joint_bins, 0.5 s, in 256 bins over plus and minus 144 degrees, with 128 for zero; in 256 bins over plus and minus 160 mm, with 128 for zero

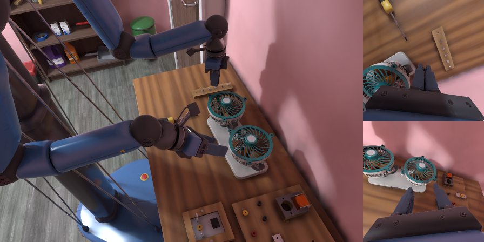R joints -6 -29 126 1 -45 151, 428 -175 184, 78 9 -62, 39 -84 37, 51. L joints -9 10 96 0 -106 -19, 489 149 135, 0 0 -100, 48 88 0, 8. Torso joints 794. Base. Camera 335 -557 768, 1 64 -76, 99 -11 -8

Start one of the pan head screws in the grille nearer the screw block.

128 128 128 128 128 128 138 124 134 124 128 125 185 1 128 128 128 128
